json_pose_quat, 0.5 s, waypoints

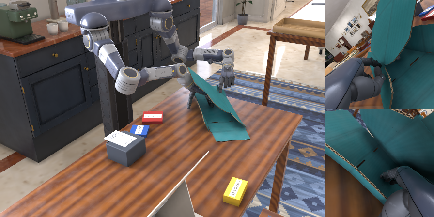R 417 144 775, 7 -3 -100, 49 87 1, 96, tips 15 -12 123, 21 106 124, 4 107 124, -12 107 122, -28 103 103. L 425 330 790, 25 -37 -90, -53 72 -44, 0, tips 34 -77 95, 30 -107 122, 5 -40 64, -10 -37 59, -22 -37 55. Base. Camera 1415 -1045 1596, -64 60 -48, 69 72 -3
{"right": {"position": [0.417, 0.144, 0.775], "rotation": [0.038, 0.252, 0.967, -0.004], "gripper": 0.096, "thumb": [0.015, -0.012, 0.123], "index": [0.021, 0.106, 0.124], "middle": [0.004, 0.107, 0.124], "ring": [-0.012, 0.107, 0.122], "little": [-0.028, 0.103, 0.103]}, "left": {"position": [0.425, 0.330, 0.790], "rotation": [0.063, -0.302, 0.926, -0.219], "gripper": 0.000, "thumb": [0.034, -0.077, 0.095], "index": [0.030, -0.107, 0.122], "middle": [0.005, -0.040, 0.064], "ring": [-0.010, -0.037, 0.059], "little": [-0.022, -0.037, 0.055]}, "base": [0.000, 0.000, 0.000]}

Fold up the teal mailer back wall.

{"right": {"position": [0.415, 0.140, 0.761], "rotation": [0.026, 0.253, 0.966, -0.037], "gripper": 0.088, "thumb": [0.014, -0.012, 0.123], "middle": [0.005, 0.098, 0.128], "little": [-0.028, 0.104, 0.102]}, "left": {"position": [0.464, 0.395, 0.804], "rotation": [0.113, -0.410, 0.871, -0.245], "thumb": [0.033, -0.078, 0.095], "index": [0.031, -0.099, 0.124], "middle": [0.005, -0.040, 0.065], "ring": [-0.010, -0.037, 0.060], "little": [-0.021, -0.037, 0.055]}}
